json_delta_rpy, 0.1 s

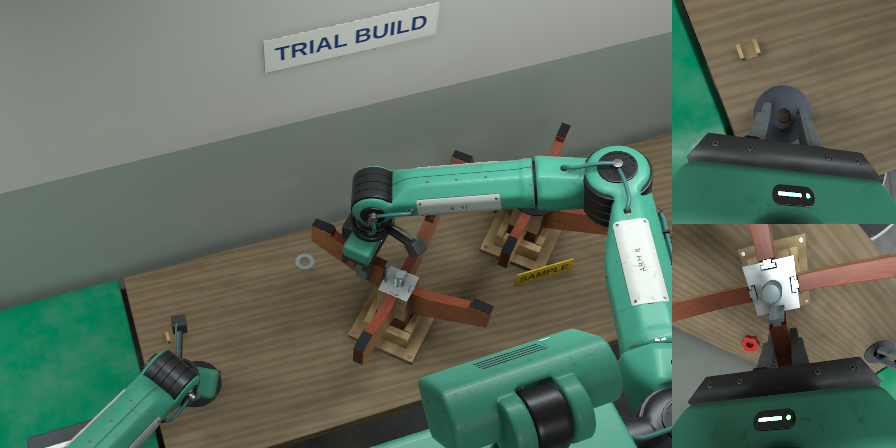R 611 -43 950, 1 2 -100, -70 71 1, 18. L 560 291 821, 41 -21 -89, -48 -88 -2, 37. Base. Camera -244 327 2368, 55 -20 -81, -32 -95 2

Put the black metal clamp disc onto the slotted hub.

{"right": {"position": {"x": 0.0, "y": 0.0, "z": -9.8}, "grip": 0.00}, "left": {"grip": 0.25}}
